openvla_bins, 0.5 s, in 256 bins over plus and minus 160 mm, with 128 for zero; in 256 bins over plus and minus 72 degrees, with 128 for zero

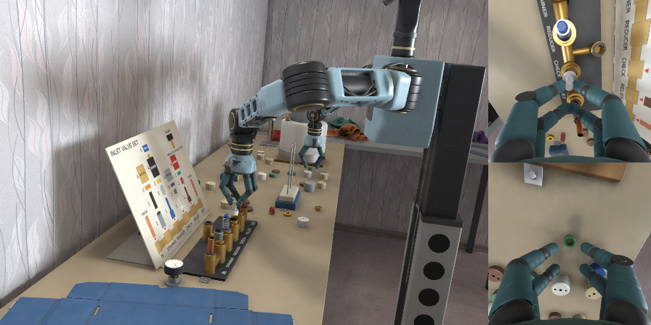R 293 8 2069, -7 96 25, 100 8 -3, 31, tips 19 -24 131, 19 23 131, -19 23 131, -19 -23 131. L -18 103 1304, -8 97 25, -92 -17 36, 5, tips 19 11 130, 19 -11 130, -19 -5 128, -19 5 128. Base. Camera 1348, 7 -96 -25

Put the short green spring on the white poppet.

127 136 130 128 128 128 71 128 128 128 128 128 128 128 128 128 128 128 128 128 128 128 128 128 128 0 128 128 128 128 128 128 128 128 128 128 128 128 128 128 128
